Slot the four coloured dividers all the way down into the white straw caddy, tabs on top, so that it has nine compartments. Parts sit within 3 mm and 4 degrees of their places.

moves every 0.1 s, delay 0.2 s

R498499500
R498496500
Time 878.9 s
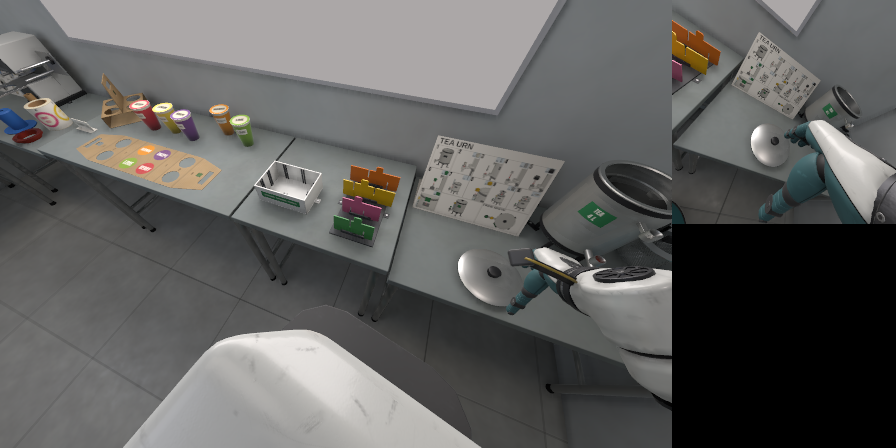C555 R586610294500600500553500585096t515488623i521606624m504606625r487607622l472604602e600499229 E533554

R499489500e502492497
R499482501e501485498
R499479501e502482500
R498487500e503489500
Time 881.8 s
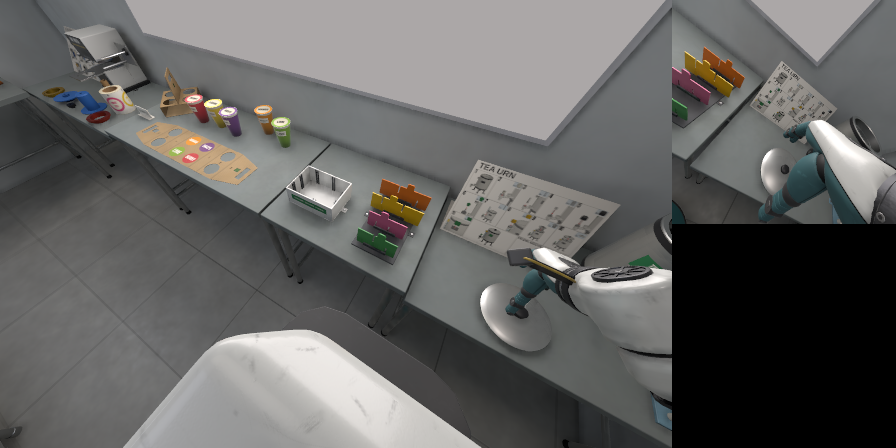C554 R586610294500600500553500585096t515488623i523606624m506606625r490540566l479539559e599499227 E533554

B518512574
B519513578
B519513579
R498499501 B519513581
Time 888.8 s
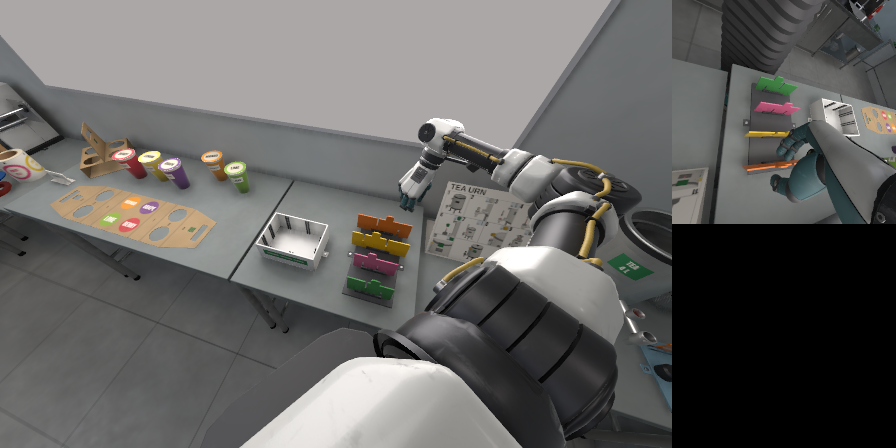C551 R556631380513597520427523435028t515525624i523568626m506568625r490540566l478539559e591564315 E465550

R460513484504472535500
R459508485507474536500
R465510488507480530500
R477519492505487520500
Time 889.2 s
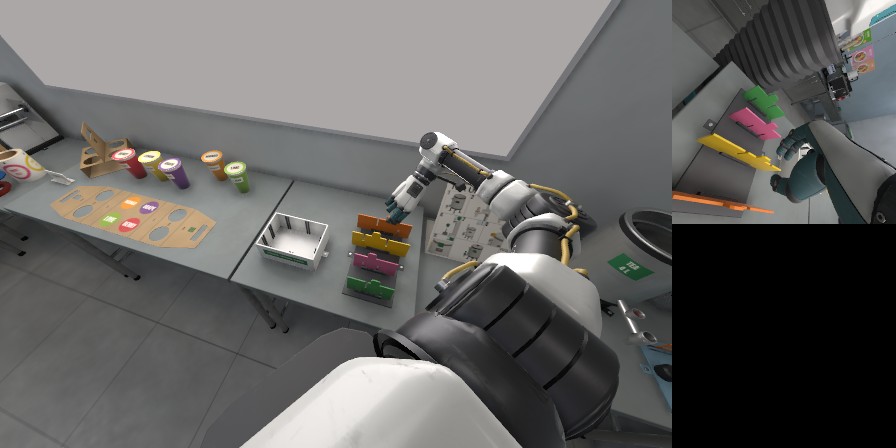C551 R540638374460590517455497411028t515525624i523568626m506568625r490540566l478539559e587577315 E465550

R489525496502494509500
R496523498
R498515499
hold
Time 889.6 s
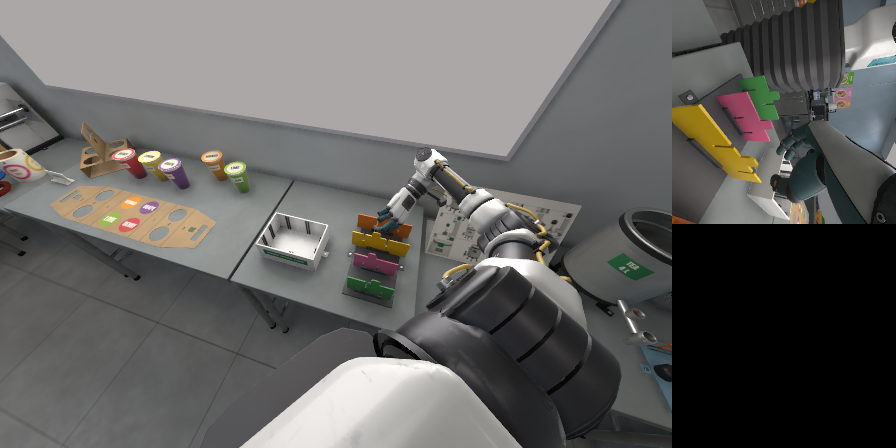C551 R531645371437576513471493404028t515525624i523568626m506568625r490540566l478539559e580589314 E465550

hold
R500498499
hold
hold
hold
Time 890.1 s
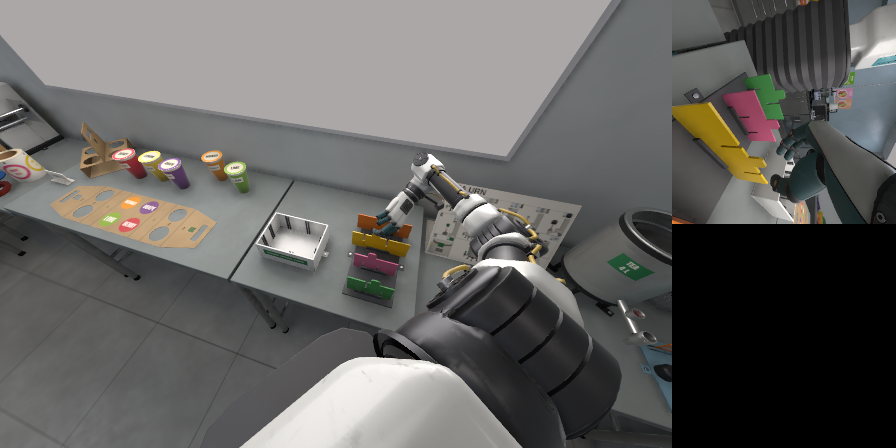C551 R531648371437577513471493405028t515525624i523568626m506568625r490540566l478539559e578592314 E465550

hold
R499497499
hold
R499497498
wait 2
R500505499t500504500i500495500m500497500
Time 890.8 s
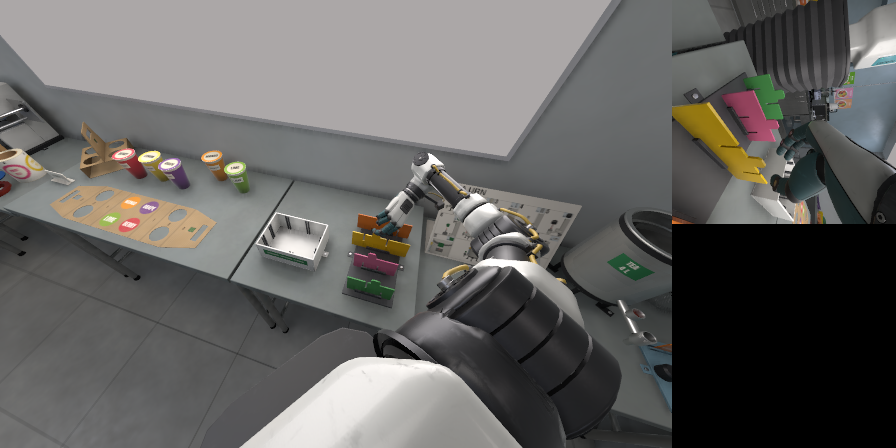C551 R531648371437577513471493405028t515525624i523568626m506568625r490540566l478539559e578592314 E465550

R500513499t500506500i500494500m500495500
R500520498500500501500i500494500
R499522499t500505500i500494500m500495500
R499519499t500504500i500494500m500495500
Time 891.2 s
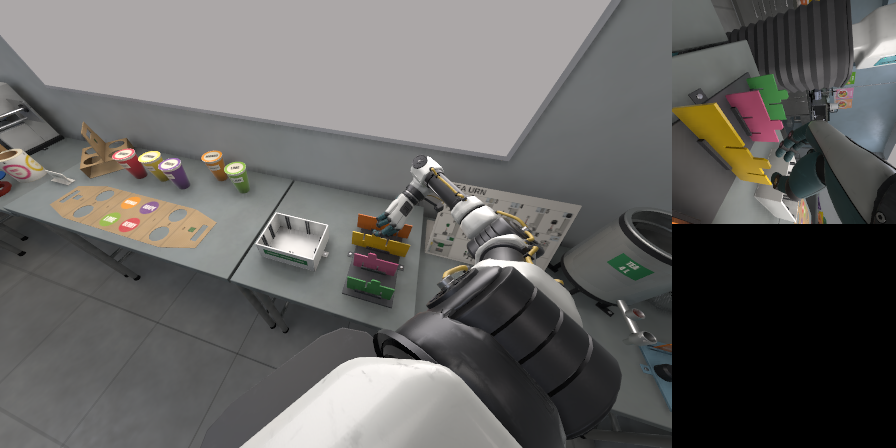C551 R531652371437577513471493405020t515529624i523564626m506565625r490540566l478539559e577593314 E465550

R499514499t500504500i500494500m500495500
R499507499t500504500i500493499m500495500
Rt500504500i500493499m500495500
Rt500505500m500495500
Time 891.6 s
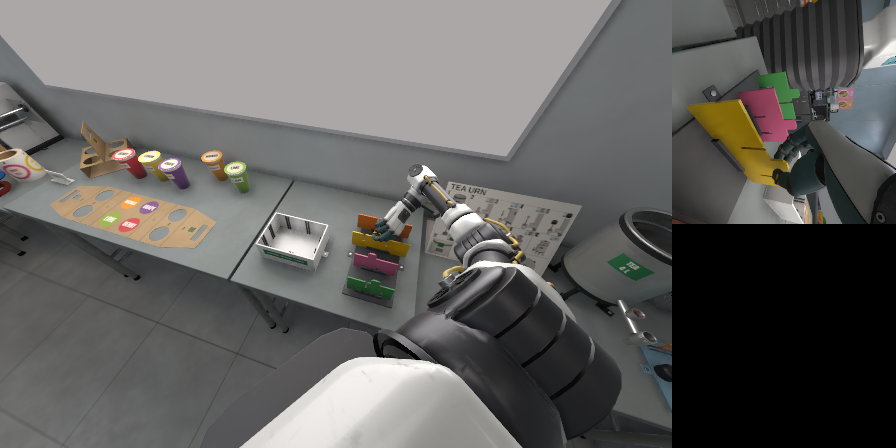C551 R531659371436576513471493404009t515534624i523557626m506559625r490540566l478539559e572598314 E465550

Rt500503500i500498500m500495500
Rt500501500i500499500m500497500
Rt501507498i499496499m500498499
Rt502513495i498493497m500496497r500500497l501500497
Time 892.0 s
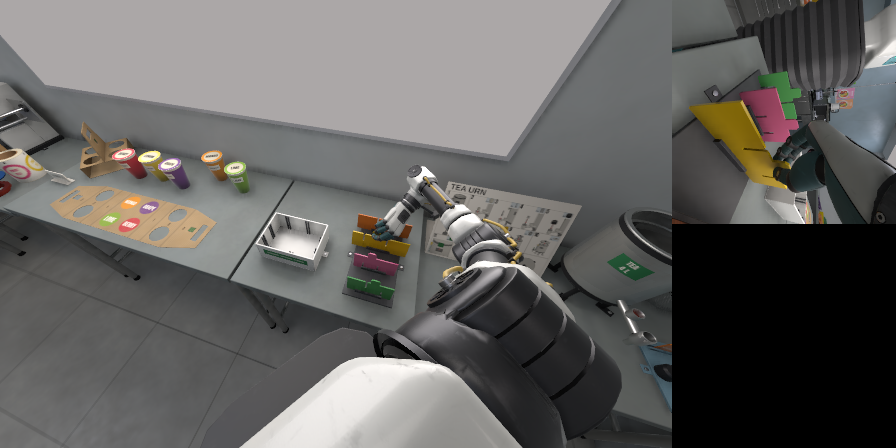C551 R531660371437576513471493405002t515536625i524553626m506554626r490540566l478539559e571598315 E465550

R500498499t502517493i498492496m500495496
R500495499t502516494r500500497
R499491498i498491497m499493497r500500497l501500498
R499487498t501515495m499493497l501500498
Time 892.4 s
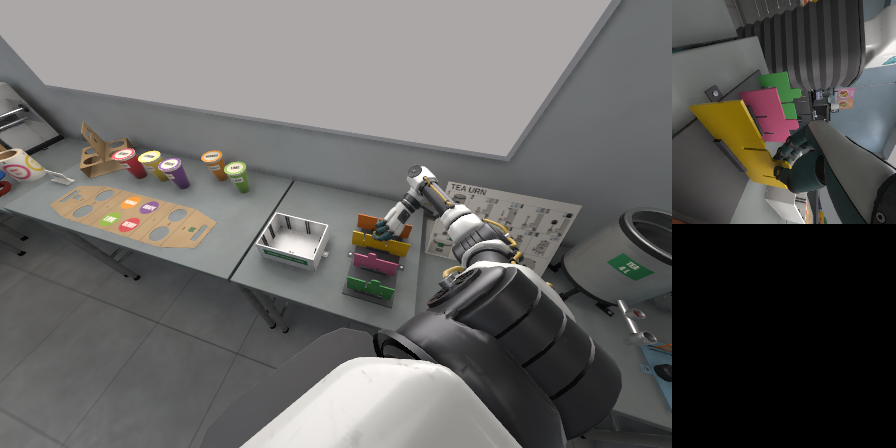C551 R531660371437576513471493405000t515539624i524552625m506553625r490540563l479539557e572598314 E465550

R500484499r500500497l500500498
R500484499i497491496r500500497l500500498
R499488499
R499493498t502516494m500494497r500501498l500501498
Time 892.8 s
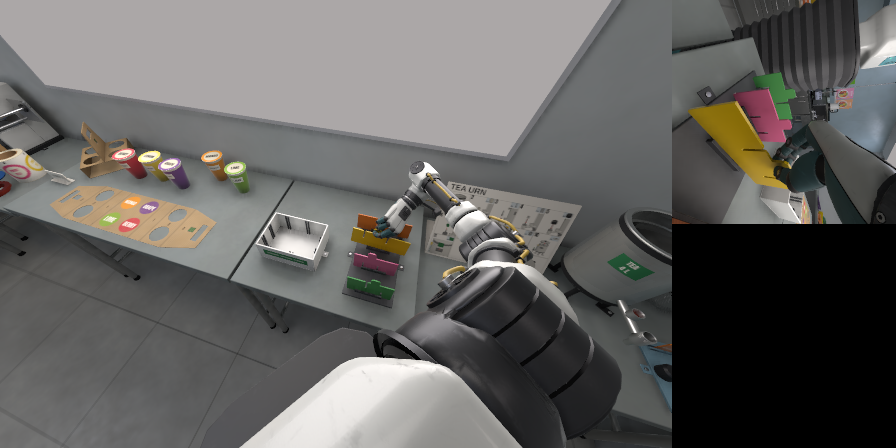C551 R531655371437576513471493405000t515538624i524552626m506553625r490540560l479539554e574596314 E465550

hold
hold
Rr499501499l500501499
hold
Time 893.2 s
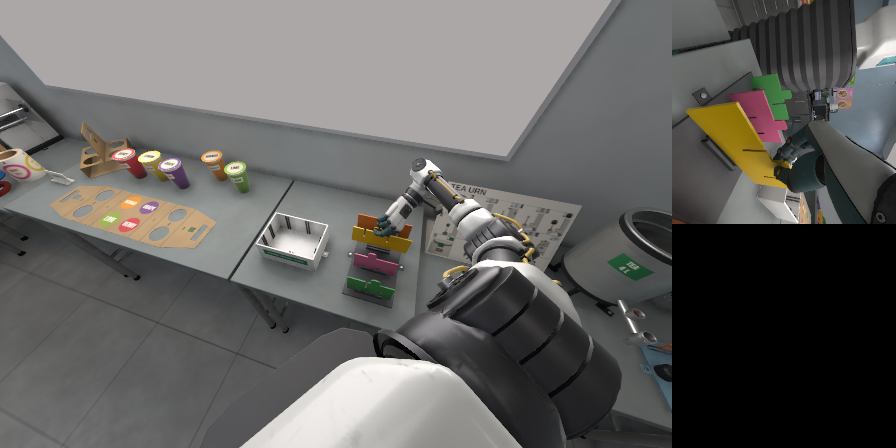C551 R531653371437576513471493405000t515538624i523552625m507553625r490540558l479540552e576595314 E465550

R499494499
R498486499r500501499l500501499
R492476499
R483467498
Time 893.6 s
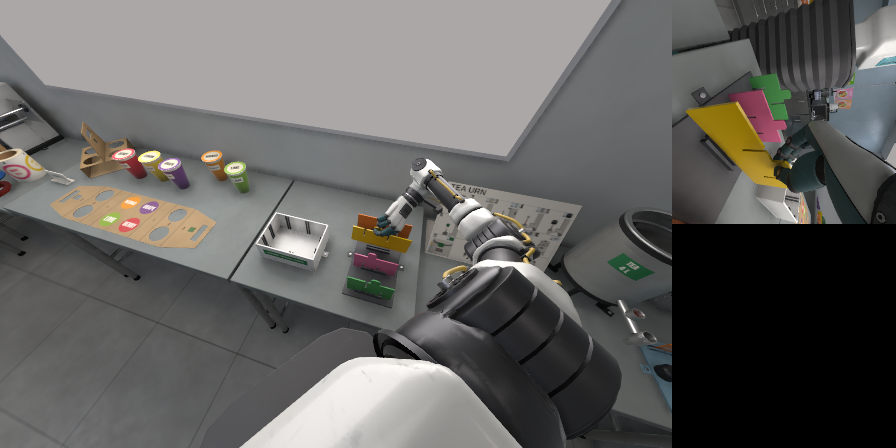C551 R531652371437576513471493405000t515538624i523552625m507553625r490541557l478541552e576594314 E465550

R468464496
R450469495
R437478495500500499500
R431488495
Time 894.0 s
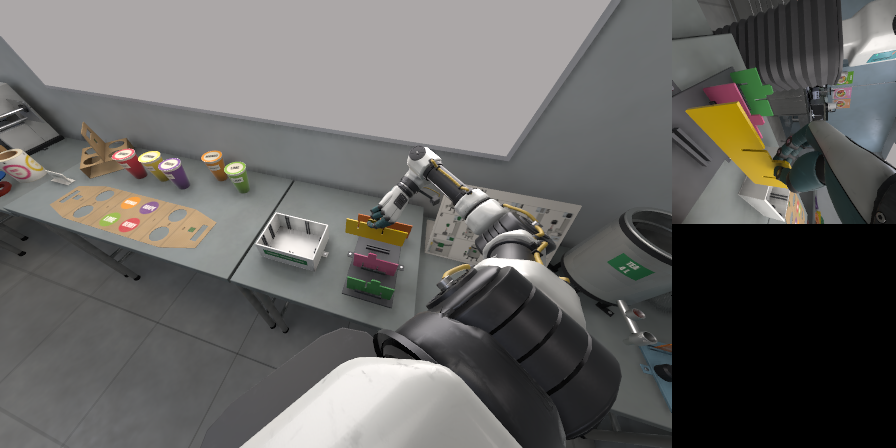C551 R522640371437576513471493405000t515538624i523552625m507553625r490542556l478542551e580590314 E465550

R430494496500501499500
R429497496499501499500
R430498495
R429498495500501499500
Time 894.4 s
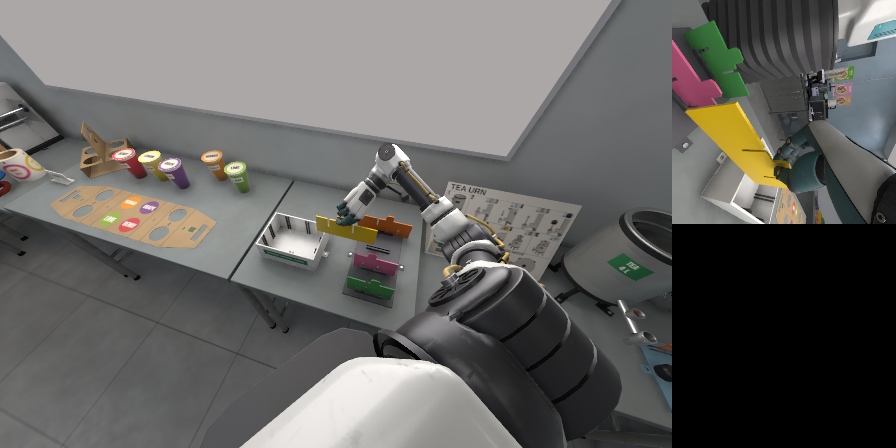C551 R495636369438577514471493405000t515538624i523552625m507553625r490542556l478542551e567601316 E465550

R431498495
R434498495500501499500
R443499495500500499500
R453499496
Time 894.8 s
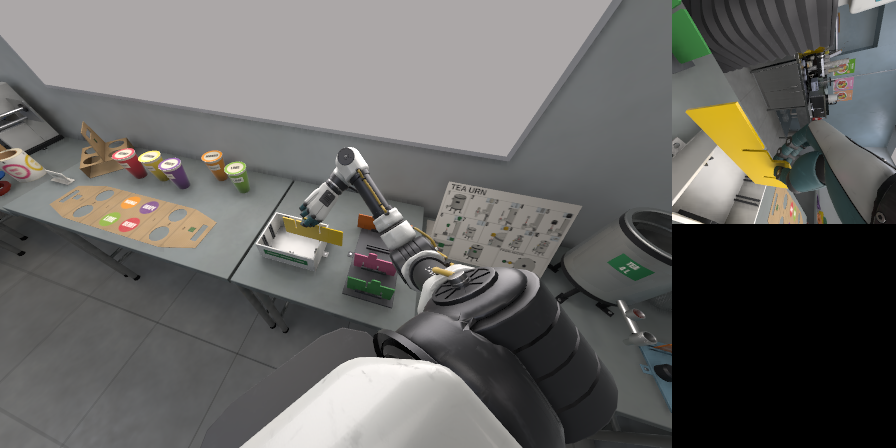C551 R468636367439578513470493405000t515538624i523552625m507553625r490542556l478542551e540612317 E465550

R466500496
R477502497
R487502498
hold
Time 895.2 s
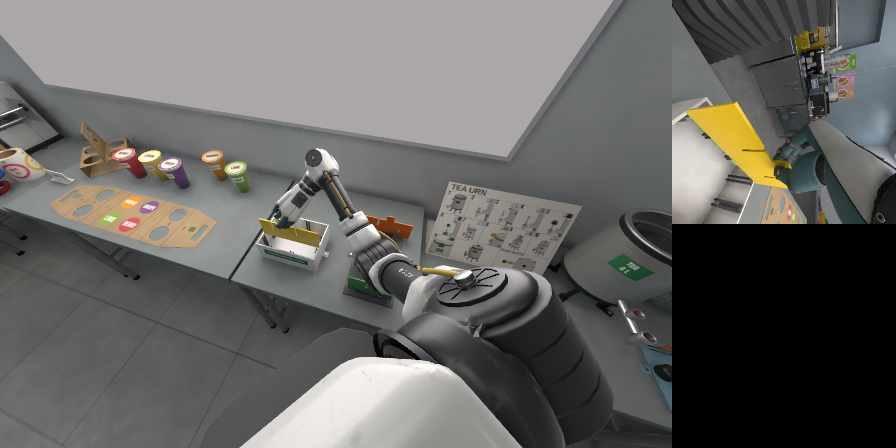C551 R451637366440579513470493405000t515538624i523552625m507553625r490542556l478542551e520614315 E465550

hold
hold
hold
hold
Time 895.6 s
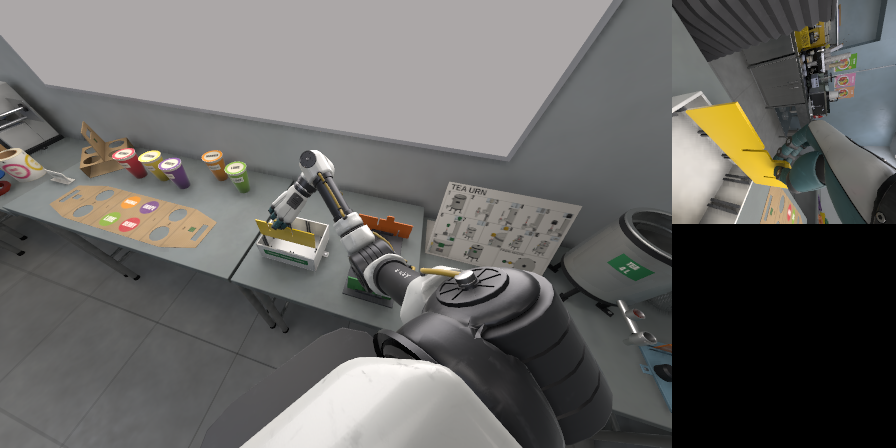C551 R448638366440579513470493405000t515538624i523552625m507553625r490542556l478542551e517614315 E465550

R500498498
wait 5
R501501499
R502503499499500500500
R502505499
R500506499
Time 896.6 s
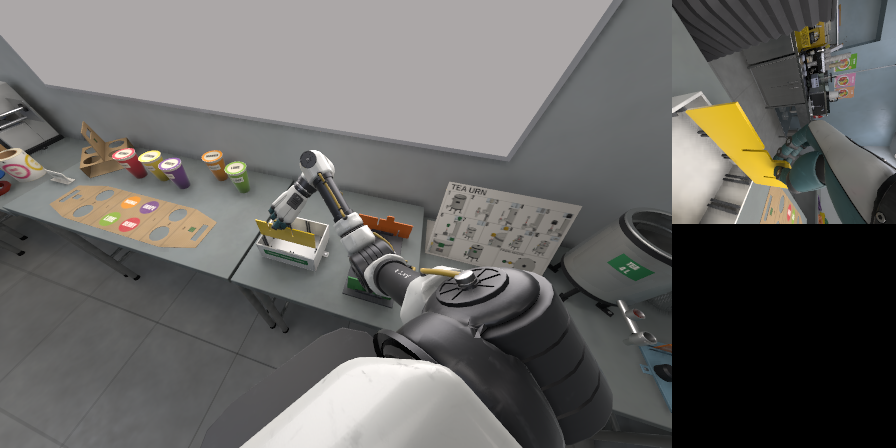C551 R449638366440579513470493405000t515538624i523552625m507553625r490542556l478542551e517614315 E465550

R500507498
R499507498
R500506498
R501506498
